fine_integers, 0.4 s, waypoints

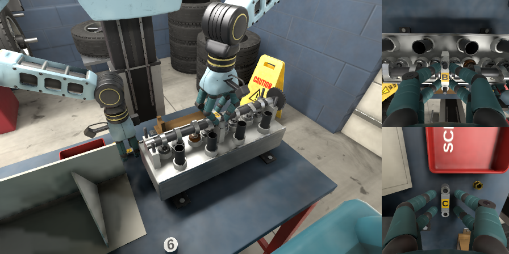R 320 -159 22, -1 0 -100, -100 -3 1, 32, tips 19 -24 131, 19 24 131, -19 24 131, -19 -24 131. L 451 66 170, 0 0 -100, 1 -100 0, 9, tips 19 12 130, 19 -14 131, -19 -13 131, -19 12 130. Base. Camera 800 -191 509, -66 35 -66, 47 89 0
31977,-15944,2179,22453,-21889,-172,3179,1857,-2389,13110,1857,2410,13104,-1857,2411,13118,-1857,-2393,13134,45074,6554,17008,31414,154,77,905,1874,1170,12987,1857,-1355,13064,-1857,-1296,13065,-1857,1232,13035,0,0,0

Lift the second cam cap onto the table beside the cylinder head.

31967,-15943,2174,22453,-21890,-170,3203,1857,-2473,13025,1857,2407,13104,-1857,2459,13104,-1857,-2431,13142,45082,6607,17993,31412,157,85,0,1873,-816,11997,1857,1844,11064,-1857,1902,11065,-1857,-1767,11134,-14,1,-1
